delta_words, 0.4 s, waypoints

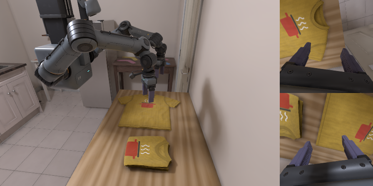R 40 413 727, -1 100 0, -32 0 95, 81. L 150 427 1105, 0 100 0, 55 0 83, 81. Base. Camera 624, -1 47 88, 100 2 0

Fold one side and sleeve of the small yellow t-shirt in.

R right 21 down 55 near 7 ccw 21 close 6 L right 1 down 51 near 7 cw 21 close 6
